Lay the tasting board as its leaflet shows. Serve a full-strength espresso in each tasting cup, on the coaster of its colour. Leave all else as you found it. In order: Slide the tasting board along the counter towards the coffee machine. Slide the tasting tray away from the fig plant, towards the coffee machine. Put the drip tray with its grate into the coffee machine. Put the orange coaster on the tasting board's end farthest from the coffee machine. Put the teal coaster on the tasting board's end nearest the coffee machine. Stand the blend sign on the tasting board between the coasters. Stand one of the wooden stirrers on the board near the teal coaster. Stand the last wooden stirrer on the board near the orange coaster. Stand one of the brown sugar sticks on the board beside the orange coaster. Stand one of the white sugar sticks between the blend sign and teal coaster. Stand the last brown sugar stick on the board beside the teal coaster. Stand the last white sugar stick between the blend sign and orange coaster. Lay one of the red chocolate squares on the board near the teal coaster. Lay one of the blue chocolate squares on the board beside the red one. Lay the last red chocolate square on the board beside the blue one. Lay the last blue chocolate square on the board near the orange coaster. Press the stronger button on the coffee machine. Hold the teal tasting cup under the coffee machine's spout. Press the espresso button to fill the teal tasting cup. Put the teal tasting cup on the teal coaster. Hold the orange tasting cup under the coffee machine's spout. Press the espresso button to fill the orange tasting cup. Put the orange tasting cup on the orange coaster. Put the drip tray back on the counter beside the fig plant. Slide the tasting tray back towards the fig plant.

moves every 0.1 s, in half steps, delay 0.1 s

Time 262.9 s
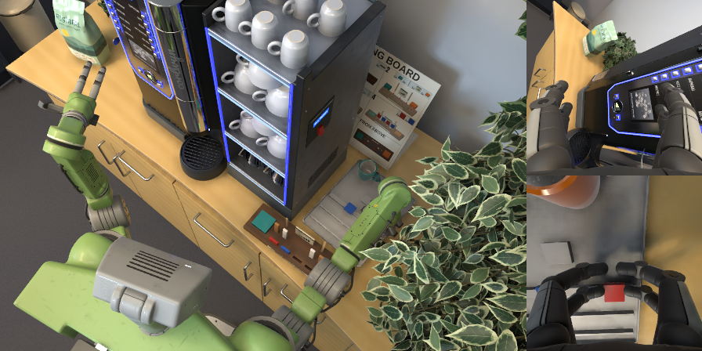C563 R589869395505600505572500431009t518485629i518509628m482520630r482479630e537816333 L379762448492544589546422543126t518574647i518426647m482426647r482574647e389810379

Ri500499500m500494498r500506498
Rt500501499i500498499m500493497r500506497
Rt500502499r500507497
Ri500497499m500492497r500508497
Rt500502499i500497498m500491496r500509496
Rm500490495r500510495
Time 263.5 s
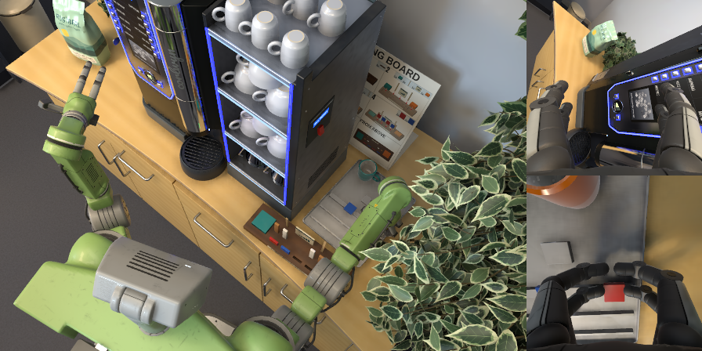C563 R589869395505600505572500431004t518487628i518506627m482520630r482479630e537816333 L379762448492544589546422543126t518574647i518426647m482426647r482574647e389810379

Rt500502499i500498498m500489495r500511495
Ri500498499m500488495r500512495
Rt500502499i500498499m500487494r500512494
Ri500497499r500513494
Rt500502499m500486493r500514493
hold
Rt500501500i500499500m500487494r500513494
Rt500497502i500504503m500492497r500508497
Rt500493503i500509504m500498499r500502499
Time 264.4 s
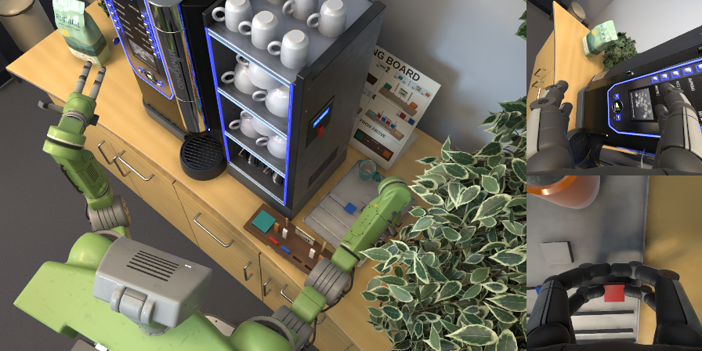C563 R589869395505600505572500431001t518488628i518505626m482520630r482479630e537816333 L379762448492544589546422543126t518574647i518426647m482426647r482574647e389810379

R499492498t500495502i500507503m500496499r500504499
R497476497502500499500t500501499i500500499m500492496r500508496
R486460492507500495500t500506497i500492496m500487494r500513494
R471452485512500491500t500507496i500490494m500484492r500516492
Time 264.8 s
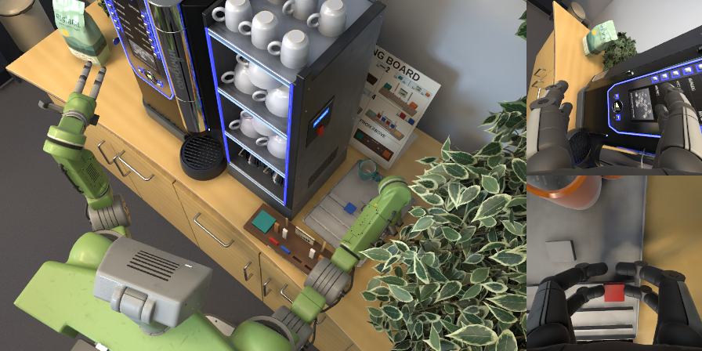C563 R588865395506600507572500431004t518487628i518507627m482520630r482479630e535816332 L380762448491544589546422543126t518574647i518426647m482426647r482574647e389810379

R455446476518500487500
R442436471523500483500t500502500i500497499m500485493r500515493
R434430467527500481500t500498502i500502502m500490496r500510496
R429428465527500481500t500494503i500508504m500497499r500503499
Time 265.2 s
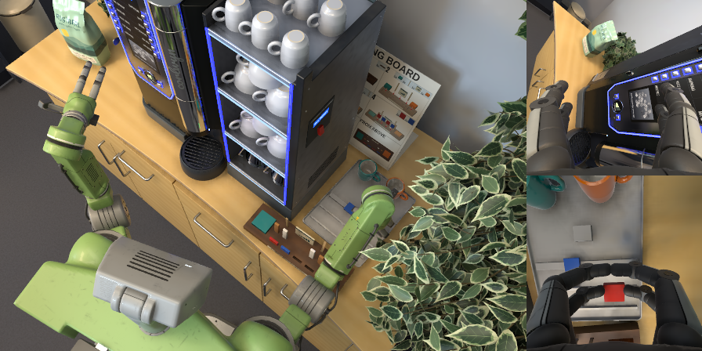C563 R576851390519595524572503431000t518490627i518503625m482520630r482478630e523825320 L379762448491544589546422543126t518574647i518426647m482426647r482574647e389810379

R425436464526500479500t500494503i500509504m500498499r500502499
R422446463528500479500t500498500i500503501m500494497r500507497
R418458463529498481500t500504498i500494497m500489495r500511495
R414470460529498481500t500507496i500490494m500485493r500515493
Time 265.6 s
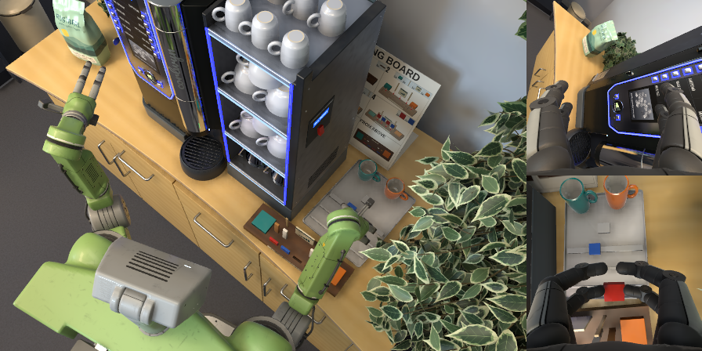C563 R560839383533584543573506432006t518486628i518508627m482520630r482479630e508835304 L379762448491544589546422543126t518574647i518426647m482426647r482574647e389810379

R409482457528500479500i500491495m500485492r500516492
R404492455528500479500i500496498
R404500455529500481500t500500501i500500501m500488494r500513494
R406508454531500480500t500496503i500506504m500494498r500506498
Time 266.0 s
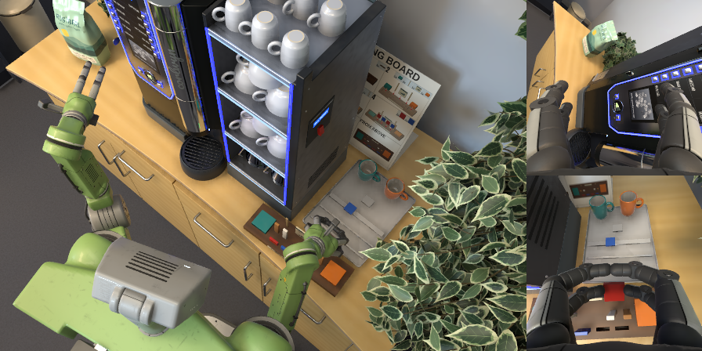C563 R540836374545567559574509434000t518490627i518503625m482520630r482479630e494845281 L379762448491544589546422543126t518574647i518426647m482426647r482574647e389810379

R416518459531500480500t500493503i500509504m500498499r500502499
R428528463528500479500t500496501i500506502m500496498r500504498
R448542475527498481500t500501499i500498499m500491496r500509496
R471558485525498482500t500506497i500491495m500487494r500514494
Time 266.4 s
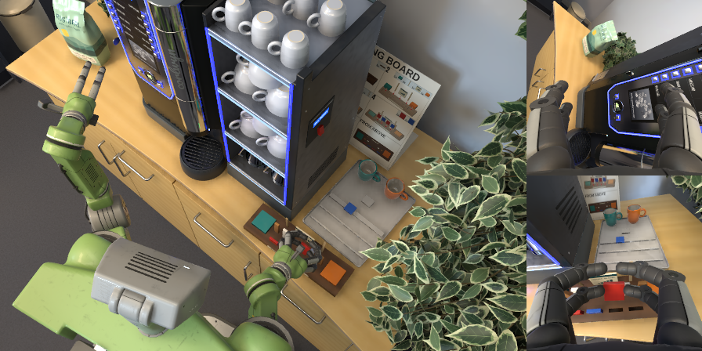C563 R525842367554545571576511436008t518485629i518509628m482520630r482479630e497848254 L379762448492544589546422543126t518574647i518426647m482426647r482574647e389810379

R487562494522498485500t500507496i500490494m500485492r500515492
R495558498515498490500t500504498i500494496
R497542497509498495500i500498500r500515493
Rt500498502i500503502m500491496r500509496
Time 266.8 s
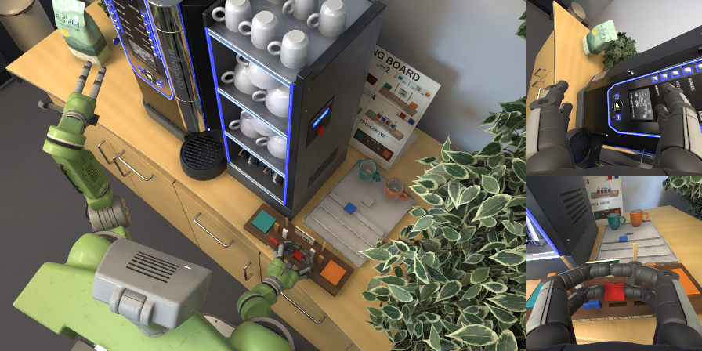C563 R523853367556532576577512438000t518490626i518503625m482520630r482479630e501848245 L379762448492544589546422543126t518574647i518426647m482426647r482574647e389810379

Rt500494503i500509505m500498499r500502499
R501500497
Rt500499500i500502501m500494497r500506497
R502504499t500504498i500494496m500489495r500511495
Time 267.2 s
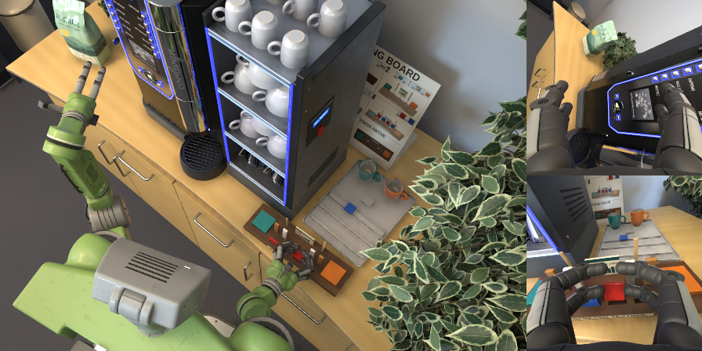C563 R523853367556532576578512438008t518485629i518509628m482520630r482479630e501848244 L379762448492544589546422543126t518574647i518426647m482426647r482574647e389810379

R502514499497498503500t500507497i500490494m500485493r500515493
R504518499497496503500i500492495m500485492
R502514499i500496498
R503508497t500499500i500500501m500488494r500512494
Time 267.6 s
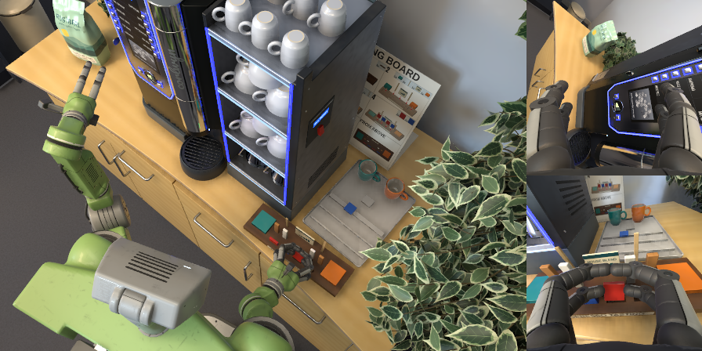C563 R524857367554534577578512439000t518490627i518503625m482520630r482479630e500848243 L379762448492544589546422543126t518574647i518426647m482426647r482574647e389810379

R506504498t501495502i500506504m500494498r500506498
R503504497502502495500t501493503i500509504m500498499r500502499
R498504494509502484500t500498501i500504501m500494497r500506497
R493504492516502475500t500503498i500496497m500489495r500511495
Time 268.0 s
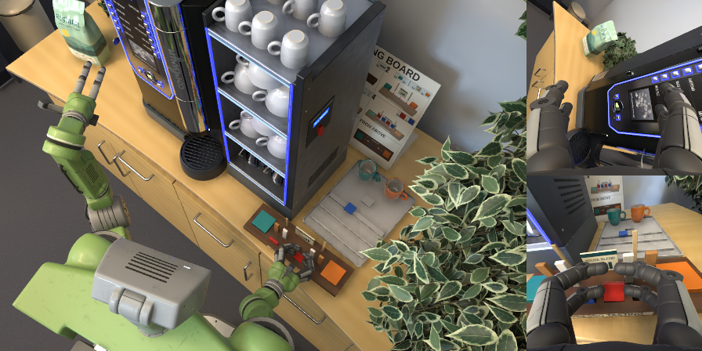C563 R524857367557529577578510439009t519484629i518510628m482520630r482478630e501848243 L379762448492544589546422543126t518574647i518426647m482426647r482574647e389810379

R490504491519502471500t500507497i500491495m500486494r500515493
R490506491517502472500t500505497i500492496m500486493r500516492
R490508491516502475500t500503499i500496498
R491510493513502478500t500499500i500500501m500489494r500513494
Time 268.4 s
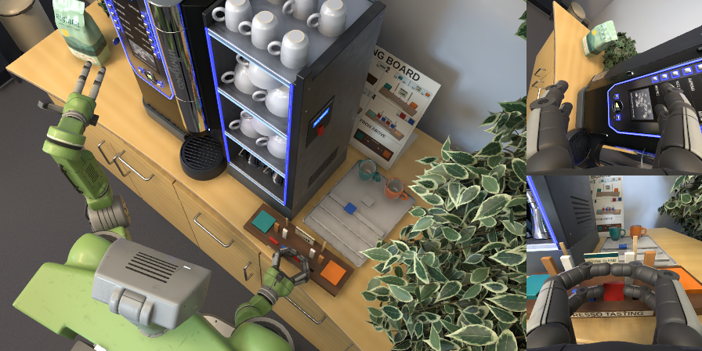C563 R522858365561507579579502439000t519490627i518503625m482520630r482478630e508848243 L379762448492544589546422543126t518574647i518426647m482426647r482574647e389810379

R492510496510500486500t500495502i500506503m500495497r500506497
R495508498505500492500t500494503i500509505m500498499r500502499
Rt500498501i500504502m500494497r500506497
R499500498t500503499i500496498m500489495r500511495
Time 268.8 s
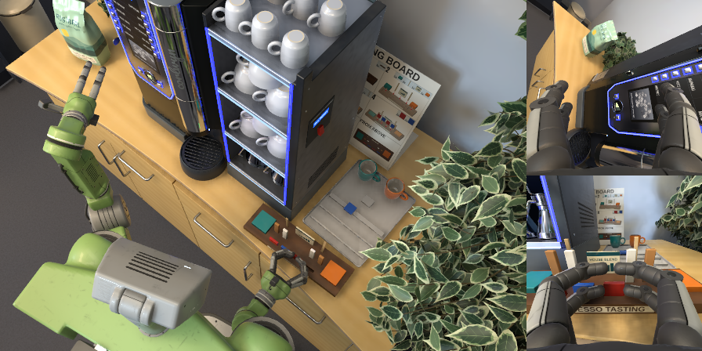C563 R521859365562499579579499438009t519485629i518510629m482520630r482479630e509849244 L379762448492544589546422543126t518574647i518426647m482426647r482574647e389810379

Rt500506497i500491495m500486493r500514493
hold
Rt500501499i500498498m500487494r500513494
Rt500495502i500508502m500494497r500507497
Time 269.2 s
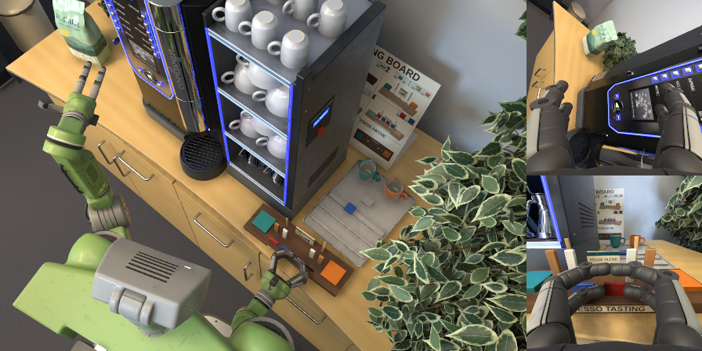C563 R521859365562499579579499438000t519489627i518503625m482520630r482479630e509849244 L379762448492544589546422543126t518574647i518426647m482426647r482574647e389810379

Rt500488505i500518505m500501500r500499500
Rt500487503i500520505m500504500r500497500
Rt500492502m500505501r500496501
Rr500497500
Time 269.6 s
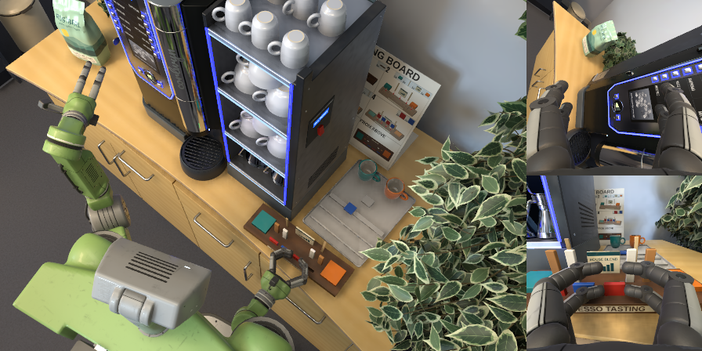C563 R521859365562499579579499438030t519476631i518522630m482523630r482477630e509849244 L379762448492544589546422543126t518574647i518426647m482426647r482574647e389810379

Rt500499500i500503501m500501500r500499500
hold
hold
hold
R498494494
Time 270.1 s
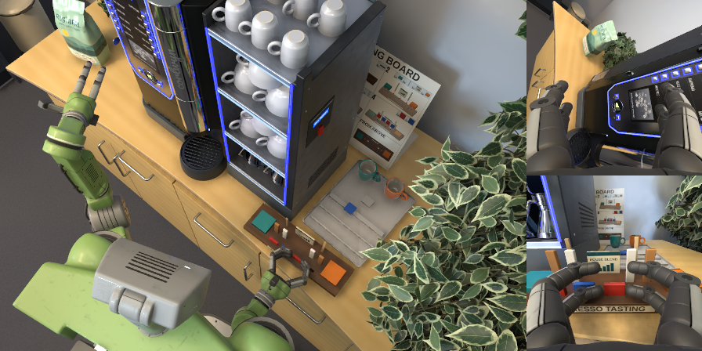C563 R521859365562499579579499438033t519475631i518525631m482524630r482475630e509849244 L379762448492544589546422543126t518574647i518426647m482426647r482574647e389810379

R493482486499500503500
R498470490494500507500
R510462505487500511500
R522454518480502516500
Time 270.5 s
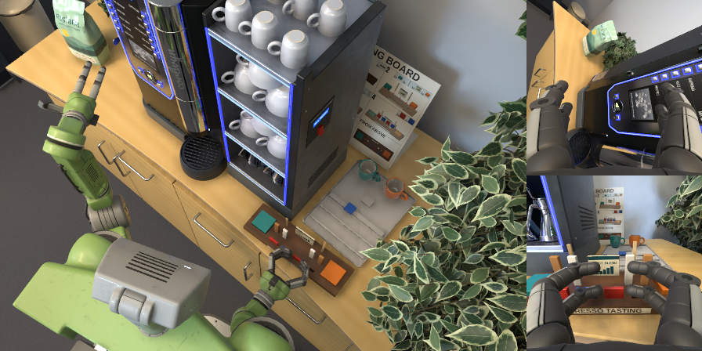C563 R521854364562506579579500438033t519475631i518525631m482524630r482475630e510848243 L379762448492544589546422543126t518574647i518426647m482426647r482574647e389810379

R530448527477502519500
R533444532474502522500
R537442535472502523500
R540448538472502523500
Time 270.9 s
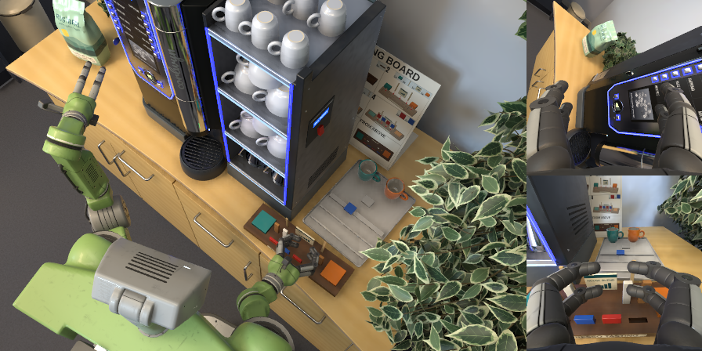C563 R528843371561530574577501437033t519475631i518525631m482524630r482475630e498850252 L379762448491544589546422543126t518574647i518426647m482426647r482574647e389810379

R544458543472500523500
R547468546471500526500e487504642
R550478547471500526500
R553484551471502524500
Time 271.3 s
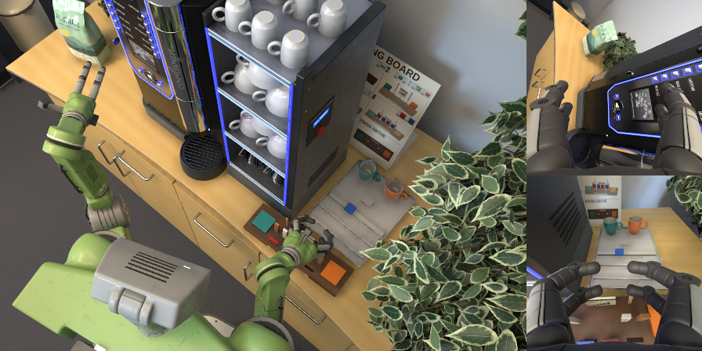C563 R540837383552557563577501436033t519475631i518525631m482524630r482475630e494850281 L379762448492544589546422543126t518574647i518426647m482426647r482574647e389810379

R556490552471502524500
R556494554472502523500
R558500551473502525500
R554506548473502525500
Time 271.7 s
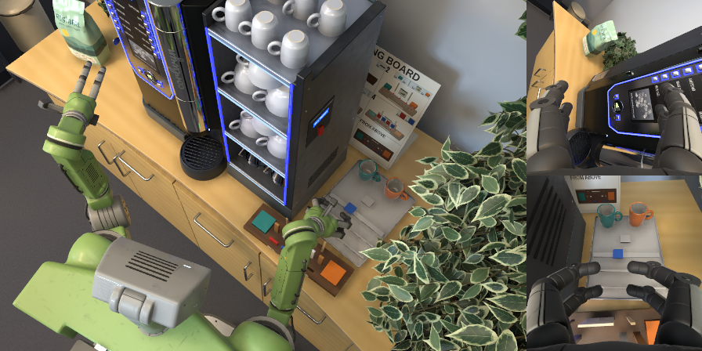C563 R551837394540578548576502434033t519475631i518525631m482524630r482475630e504840307 L379762448492544589546422543126t518574647i518426647m482426647r482574647e389810379

R552514547472502523500
R548526544472502523500
R545536541472502523500
R542546538472502523500
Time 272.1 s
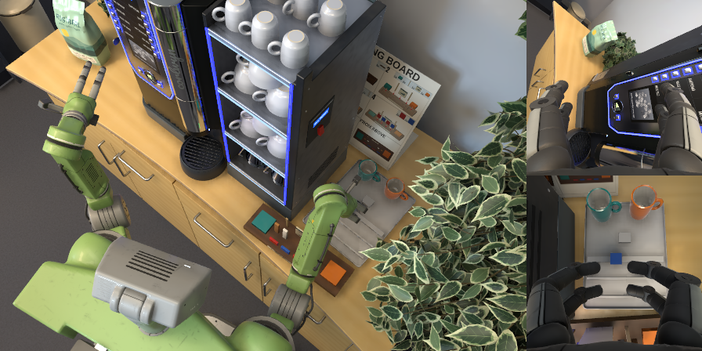C563 R560842403528591532575501433033t519475631i518525631m482524630r482475630e515827324 L379762448492544589546422543126t518574647i518426647m482426647r482574647e389810379

R539554535472502523500
R533558532474502522500
R530554527477502519500
R526546522482502515500
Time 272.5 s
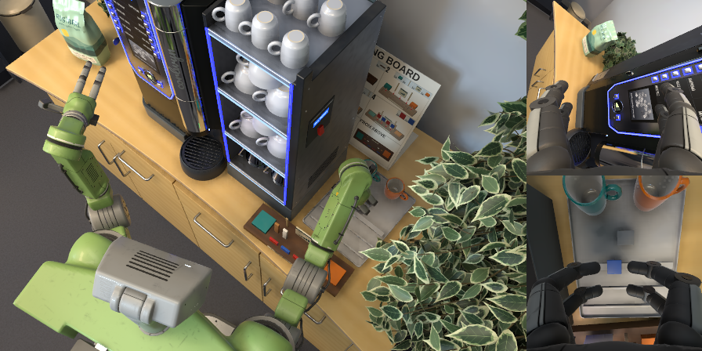C563 R568855410510599511573500432033t519475631i518525631m482524630r482475630e525816337 L379762448492544589546422543126t518574647i518426647m482426647r482574647e389810379

R522538518486500514500
R512526510492500507500
R505514502
R499506498500500500500
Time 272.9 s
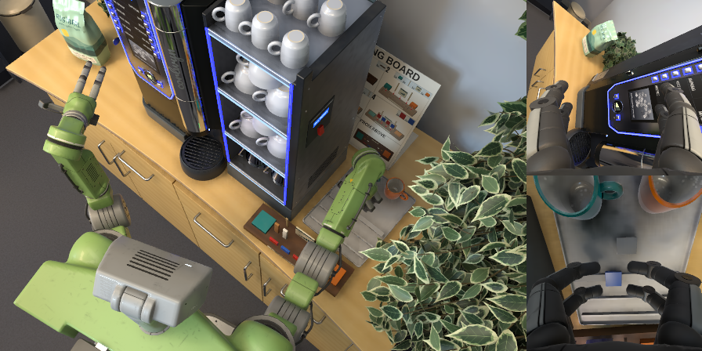C563 R570859412505600505573500432033t519475631i518525631m482524630r482475630e529811343 L379762448492544589546422543126t518574647i518426647m482426647r482574647e389810379

hold
hold
R499516496
R497532499
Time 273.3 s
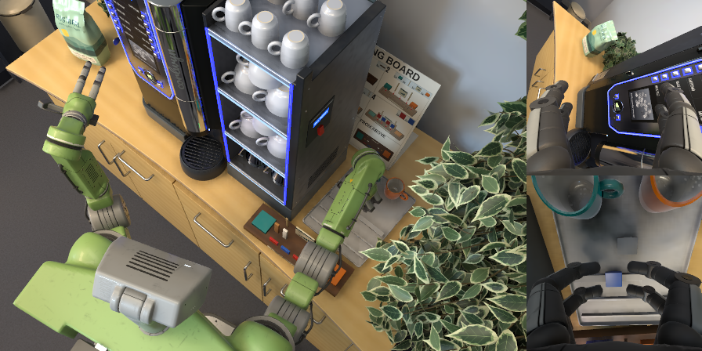C563 R570860412505600505573500432033t519475631i518525631m482524630r482475630e529811343 L379762448492544589546422543126t518574647i518426647m482426647r482574647e389810379

R497538499
R499532498502502499500
R499526496
R500520496
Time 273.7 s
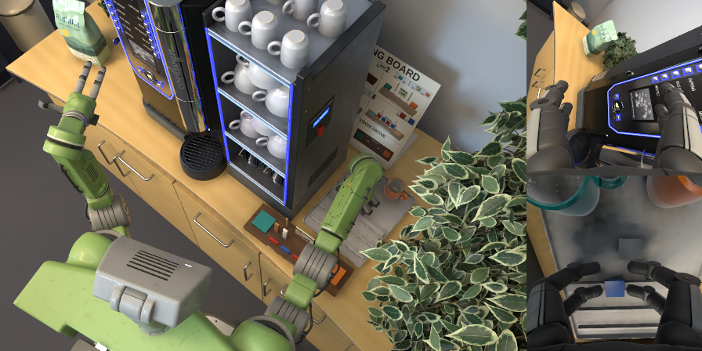C563 R570868413505600505573500431033t519475631i518525631m482524630r482475630e529815342 L379762448492544589546422543126t518574647i518426647m482426647r482574647e389810379

hold
R501500497
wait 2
Rt500506500i500494500m500495500r500505500
Ri500489500m500490500r500511500
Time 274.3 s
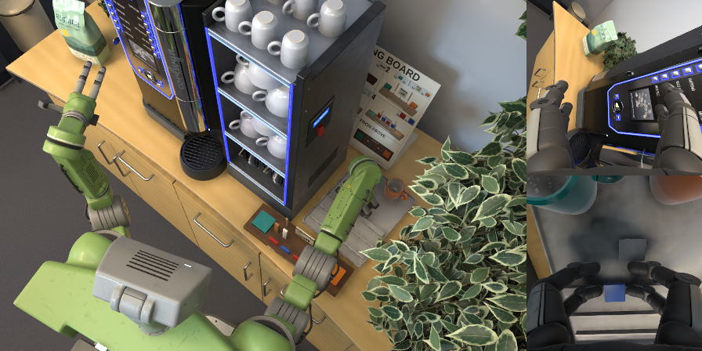C563 R570869413505600505573500431031t519477631i518523631m482523630r482476630e529816342 L379762448492544589546422543126t518574647i518426647m482426647r482574647e389810379

Rt500505500i500495500m500495500r500505500
Ri500495500m500501500r500499500
Rt500502500i500497500m500501499r500499499
Rt500502500
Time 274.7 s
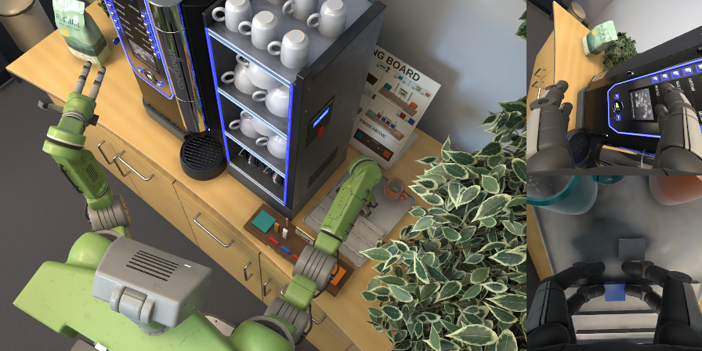C563 R570869413505600505573500431019t519482631i518516631m482522631r482478631e529816342 L379762448492544589546422543126t518574647i518426647m482426647r482574647e389810379

Rt500503500
Rt500500499i500498499m500497499r500503499
Rt500501498i500495497m500494497r500506497
Ri500495497m500493497r500507497
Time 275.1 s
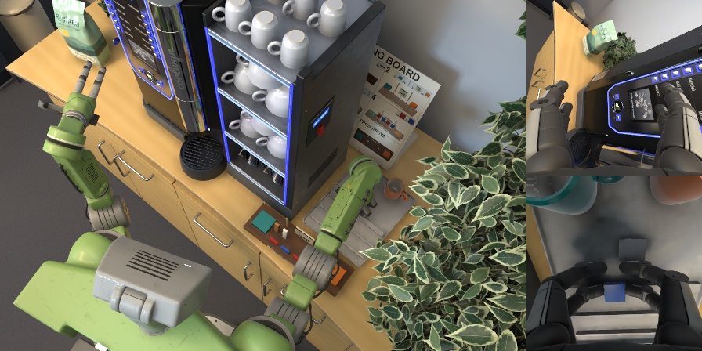C563 R570869413505600505573500431013t519484630i518513630m482521630r482479630e529816342 L379762448492544589546422543126t518574647i518426647m482426647r482574647e389810379

Rm500494498r500506498
Rt500501500i500498499r500506498
Rt500501500i500498500m500493498r500507498
Rt500502499i500497499m500492497r500508497
Rt500502499r500509497
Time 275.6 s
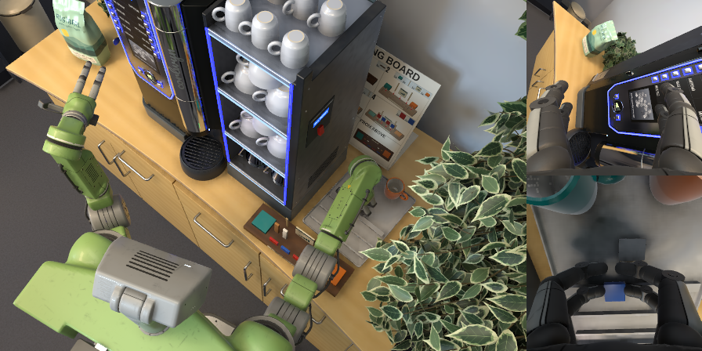C563 R570869413505600505573500431007t519485629i518508628m482521630r482479630e529816342 L379762448492544589546422543126t518574647i518426647m482426647r482574647e389810379

Rt500502499i500497498m500491496r500510496
Rm500490496
Rt500502499i500497498m500489495r500511495
Rm500488495r500512495
Rt500502499i500498499m500487494r500513494
Ri500498499m500486494r500514494
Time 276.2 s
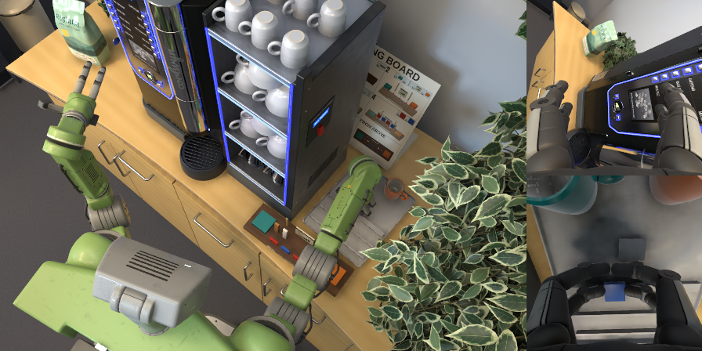C563 R570869413505600505573500431000t519489627i518503625m482521630r482479630e529816342 L379762448492544589546422543126t518574647i518426647m482426647r482574647e389810379

Rt500502499i500497499r500514493
Rm500485493r500515493
Rt500501500i500499500m500486494r500514494
Rt500497502i500504503m500492497r500508497
Rt500494503i500508504m500497499r500503499
R499492496t500496502i500506503m500495499r500505499
R498478494t500501499i500499499m500491496r500509496
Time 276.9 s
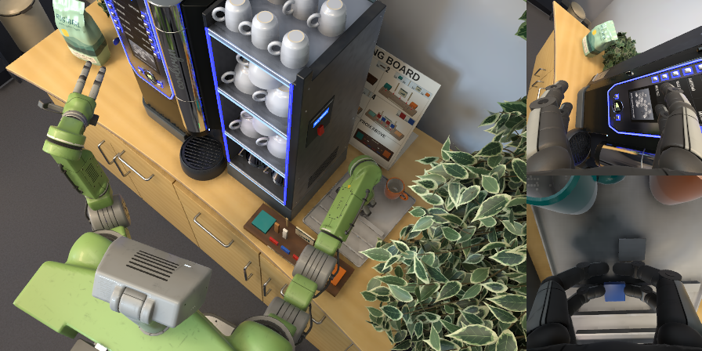C563 R570868412505600505573500431008t519485629i518509628m482521630r482479630e529816342 L379762448492544589546422543126t518574647i518426647m482426647r482574647e389810379

R493462488505500496500t500506497i500493496m500487494r500513494
R484454474512500491500i500492495m500486493r500514493
R473448461518500487500i500495497
R466438451523500483500t500501500i500499500m500487494
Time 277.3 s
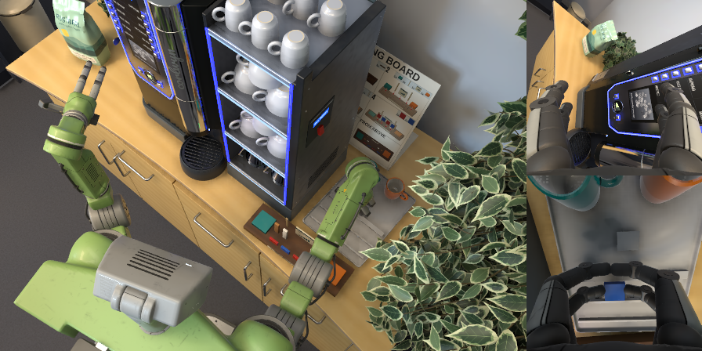C563 R566857407513598516573502431000t519490627i518503625m482521630r482479630e524821335 L379762448491544589546422543126t518574647i518426647m482426647r482574647e389810379

R462432444527500481500t500497502i500504503m500492497r500508497
R459430441527500481500t500494503i500508504m500497499r500503499
R457436437526500479500t500496502i500506503m500495498r500505498
R456446435528500479500t500501499i500499499m500491496r500509496
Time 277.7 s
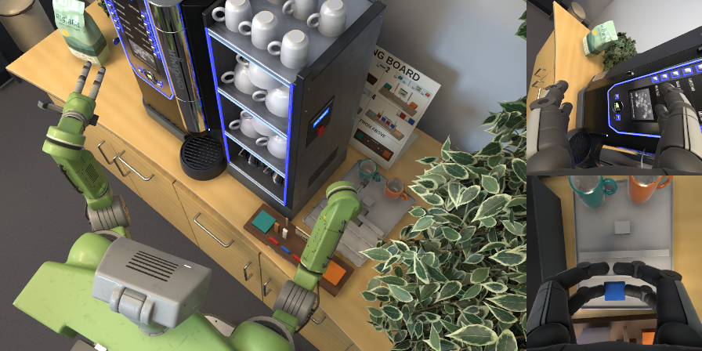C563 R557843395528589537573505432008t519485629i518509629m482521631r482479631e513831318 L379762448492544589546422543126t518574647i518426647m482426647r482574647e389810379

R453458432528500479500t500504497i500494496m500488494r500512494
R449468427526500479500t500505498i500493496m500487494r500513494
R445482422526500479500t500503499
R444494419529500481500
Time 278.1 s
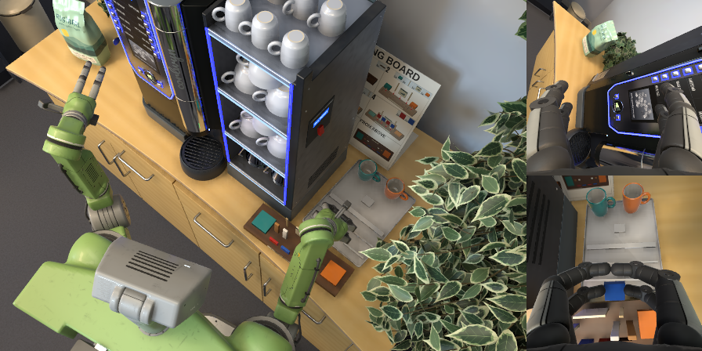C563 R548837382539576552574507434000t519490627i518503625m482521630r482479631e501842297 L379762448492544589546422543126t518574647i518426647m482426647r482574647e389810379

R443502417529500481500t500500499i500499500
R444508419528502479500t500496502i500505503m500493497r500507497
R451518427530502478500t500494503i500508504m500497499r500503499
R459528436530500478500t500497501i500504502m500493497r500507497
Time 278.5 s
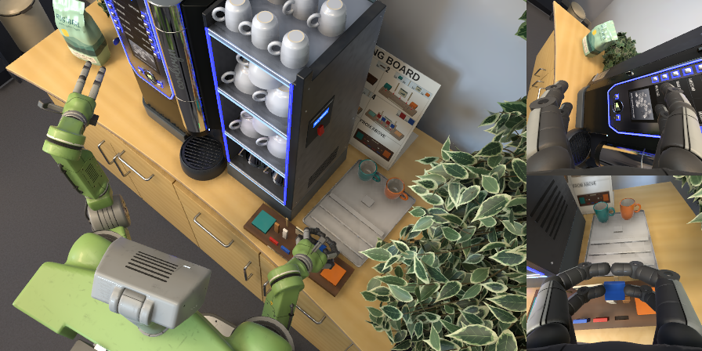C563 R537838366550556566575510435005t519486629i518507628m482521631r482479631e490849264 L379762448492544589546422543126t518574647i518426647m482426647r482574647e389810379

R470542454529500481500t500502498i500497498m500490495r500511495
R482558475525500482500t500505497i500493496m500487494r500513494
R492564490520498486500t500505498i500493496m500486493r500514493
R497558497515498490500i500496498
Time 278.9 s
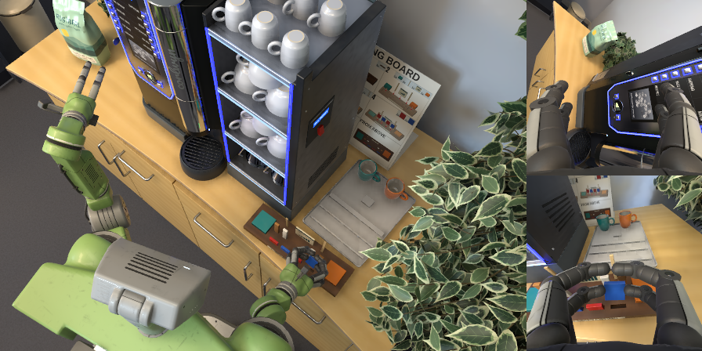C563 R533848359556536574576512437000t519489627i518503625m482521630r482479631e490846239 L379762448492544589546422543126t518574647i518426647m482426647r482574647e389810379

R497542499511498494500t500501500i500499500
Rt500497502i500504503m500492497r500508497
R499504498t500494503i500508504m500497499r500503499
Rt500496502i500506503m500495498r500505498
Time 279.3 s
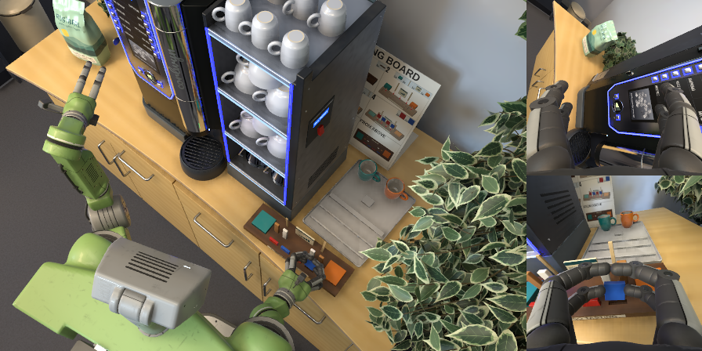C563 R532854360556531576577512438007t519485629i518508628m482521631r482479631e491845236 L379762448492544589546422543126t518574647i518426647m482426647r482574647e389810379

Rt500501499i500500499m500491496r500509496
R501502497t500504497i500494496m500488494r500512494
R504512499497496503500t500505497i500493495m500487493r500513493
R504518500494494507500i500495497
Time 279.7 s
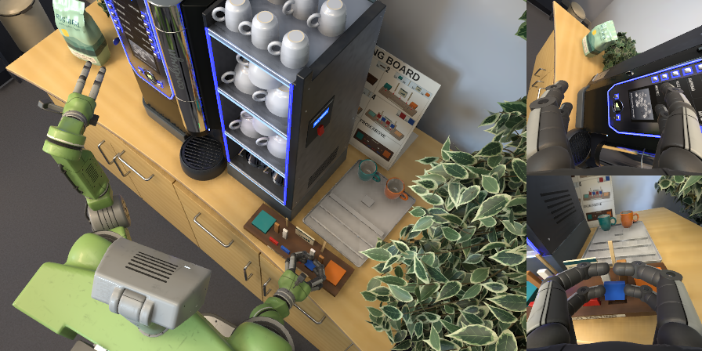C563 R533855360555533577578513439000t519489627i518503625m482521630r482479631e489845236 L379762448492544589546422543126t518574647i518426647m482426647r482574647e389810379

R502514499t500501500i500498500
R501510497i500500501m500487494r500513494
R504508499t500496502i500505503m500494497r500506497
R506504498503500497500i500505503
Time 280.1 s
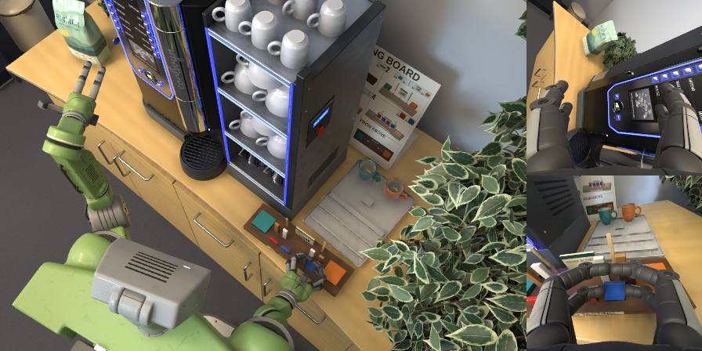C563 R533858360554534577579513440002t519487628i518506627m482521630r482479631e487845236 L379762448492544589546422543126t518574647i518426647m482426647r482574647e389810379

R500502496508502486500t500499500i500501500m500490495r500510495
R495504491514504475500t500502499i500497498m500489495r500512494
R490504491517502472500t500504498i500495497m500488494r500513493
R490506491517502472500r500514493
